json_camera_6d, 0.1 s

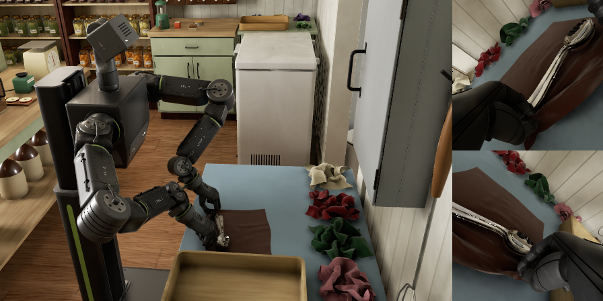R -63 285 1350, 3 88 47, 99 4 -12, 0, tips 15 42 101, 20 46 104, 7 47 104, -8 36 47, -18 35 43. L -56 217 1515, 2 89 46, -99 -4 12, 0, tips 15 -38 102, 20 -48 104, 4 -44 103, -8 -36 47, -18 -35 43. Base. Camera 1675, -3 -88 -47
{"right": {"position": [-0.063, 0.285, 1.350], "rotation": [0.122, -0.470, 0.874, 0.992, 0.036, -0.120], "gripper": 0.000, "thumb": [0.015, 0.042, 0.101], "index": [0.020, 0.046, 0.104], "middle": [0.007, 0.047, 0.104], "ring": [-0.008, 0.036, 0.047], "little": [-0.018, 0.035, 0.043]}, "left": {"position": [-0.056, 0.217, 1.515], "rotation": [-0.126, 0.463, -0.877, -0.992, -0.037, 0.123], "gripper": 0.000, "thumb": [0.015, -0.038, 0.102], "index": [0.020, -0.048, 0.104], "middle": [0.004, -0.044, 0.103], "ring": [-0.008, -0.036, 0.047], "little": [-0.018, -0.035, 0.043]}, "base": [0.000, 0.000, 0.000]}

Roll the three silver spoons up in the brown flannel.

{"right": {"position": [-0.058, 0.280, 1.347], "rotation": [0.105, -0.472, 0.876, 0.994, 0.051, -0.091], "gripper": 0.000, "thumb": [0.016, 0.059, 0.091], "index": [0.017, 0.036, 0.100], "middle": [0.004, 0.035, 0.098], "ring": [-0.008, 0.036, 0.047], "little": [-0.018, 0.035, 0.043]}, "left": {"position": [-0.054, 0.212, 1.513], "rotation": [-0.108, 0.473, -0.874, -0.994, -0.061, 0.090], "gripper": 0.000, "thumb": [0.016, -0.058, 0.091], "index": [0.017, -0.035, 0.099], "middle": [0.004, -0.036, 0.099], "ring": [-0.009, -0.035, 0.047], "little": [-0.018, -0.035, 0.043]}, "base": [0.000, 0.000, 0.000]}
